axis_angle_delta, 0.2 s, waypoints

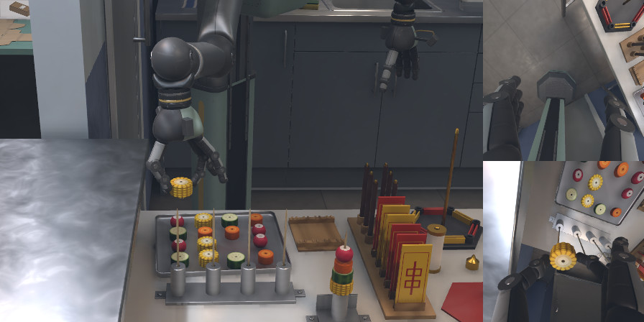R 388 -829 250, 12 -6 -99, 43 90 0, 37, tips 0 -29 145, 23 84 143, 0 26 146, -23 78 145. L 481 -62 280, 0 0 -100, 0 -100 0, 126, tips 0 76 145, 23 -74 147, 0 -74 147, -23 -74 147. Base. Camera 1195 -1807 855, -52 75 -41, 82 57 2

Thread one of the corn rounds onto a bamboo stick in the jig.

right position: 0.0 -1.3 1.2; rotation: -0.08 -0.13 0.99 4.0; gripper: 2.3; thumb: 0.0 0.9 -0.2; index: 0.0 0.4 -0.3; middle: 0.0 -1.4 -0.4; ring: 0.0 0.0 0.0
left position: 0.0 0.0 0.0; rotation: -0.81 -0.58 0.04 0.1
base: 0.0 0.0 0.0
